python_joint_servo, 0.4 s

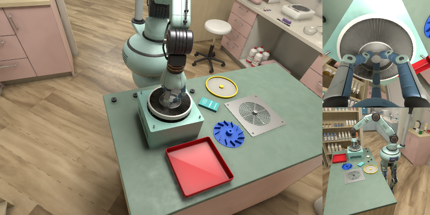R joints 106 38 90 5 53 -33, -152 -536 1013, -1 0 -100, 26 -97 0, 18, tips 0 -17 147, 14 8 146, -16 9 146. Torso joints 318. Base. Camera -414 -1019 1560, 29 61 -74, 93 -35 7
arm.servo_j([1.843, 0.664, 1.573, 0.086, 0.921, -0.584])
arm.gripper.move(0.018)
arm.move_thumb(0.000, -0.017, 0.147)
arm.move_index(0.014, 0.008, 0.146)
arm.move_middle(-0.016, 0.009, 0.146)
torso.move(0.318)
base.move(0.000, 0.000, 0.000)

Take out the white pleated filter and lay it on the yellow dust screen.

arm.servo_j([1.709, 0.510, 1.732, 0.088, 0.909, -0.453])
arm.gripper.move(0.003)
arm.move_thumb(0.000, -0.005, 0.141)
arm.move_index(0.001, 0.000, 0.139)
arm.move_middle(-0.002, 0.002, 0.139)
base.move(0.000, 0.000, 0.001)
